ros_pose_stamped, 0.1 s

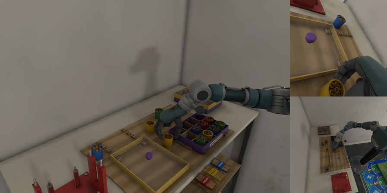R 555 -103 908, 0 0 -100, 71 70 0, 43, tips 15 18 124, 24 76 125, 6 76 125, -10 40 66, -21 39 60. Base. Camera 138 457 1412, 64 -64 -43, -70 -71 2
pose: {position: {x: 0.5552, y: -0.1032, z: 0.9079}, orientation: {x: 0.386, y: 0.923, z: 0.001, w: 0.002}}
gripper: {position: 0.0433}
thumb: {thumb_x: 0.0150, thumb_y: 0.0175, thumb_z: 0.1244}
index: {index_x: 0.0239, index_y: 0.0757, index_z: 0.1255}
middle: {middle_x: 0.0059, middle_y: 0.0759, middle_z: 0.1251}
ring: {ring_x: -0.0103, ring_y: 0.0402, ring_z: 0.0659}
little: {little_x: -0.0211, little_y: 0.0389, little_z: 0.0596}
base: {forward: 0.0000, left: 0.0000, turn_left: 0.000}

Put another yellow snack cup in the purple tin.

pose: {position: {x: 0.5556, y: -0.1029, z: 0.9078}, orientation: {x: 0.386, y: 0.923, z: 0.001, w: 0.003}}
gripper: {position: 0.0354}
thumb: {thumb_x: 0.0150, thumb_y: 0.0215, thumb_z: 0.1244}
index: {index_x: 0.0239, index_y: 0.0707, index_z: 0.1255}
middle: {middle_x: 0.0059, middle_y: 0.0709, middle_z: 0.1251}
little: {little_x: -0.0208, little_y: 0.0390, little_z: 0.0598}
base: {forward: 0.0000, left: 0.0002, turn_left: 0.000}
